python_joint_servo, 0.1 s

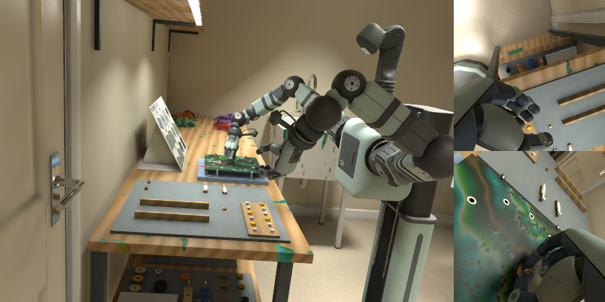R joints 138 41 -21 82 -37 -52 -85, 470 -404 49, 0 0 -100, 33 94 0, 6, tips 14 25 90, 16 51 91, 6 37 56, -8 34 51. L joints 145 72 68 93 85 -38 66, 473 334 267, 56 -79 -24, 14 -19 97, 25, tips 12 -21 105, 18 -58 106, 4 -58 106, -10 -58 102. Torso joints 621. Base. Camera 622 1201 500, -8 -97 -24, -99 5 9
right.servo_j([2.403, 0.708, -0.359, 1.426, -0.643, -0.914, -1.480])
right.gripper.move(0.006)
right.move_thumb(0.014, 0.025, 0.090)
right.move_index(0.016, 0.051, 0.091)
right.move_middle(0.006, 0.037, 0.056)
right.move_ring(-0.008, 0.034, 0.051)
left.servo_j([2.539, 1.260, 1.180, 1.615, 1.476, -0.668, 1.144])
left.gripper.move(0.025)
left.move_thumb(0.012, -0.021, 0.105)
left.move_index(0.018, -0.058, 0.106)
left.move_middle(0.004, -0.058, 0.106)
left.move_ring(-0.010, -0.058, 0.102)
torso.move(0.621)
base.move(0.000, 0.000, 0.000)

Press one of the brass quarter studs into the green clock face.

right.servo_j([2.569, 0.681, -0.460, 1.678, -0.493, -0.550, -1.274])
right.gripper.move(0.000)
right.move_thumb(0.015, 0.029, 0.088)
right.move_index(0.016, 0.046, 0.089)
right.move_ring(-0.008, 0.035, 0.050)
left.servo_j([2.539, 1.258, 1.180, 1.612, 1.476, -0.669, 1.143])
left.move_thumb(0.012, -0.020, 0.105)
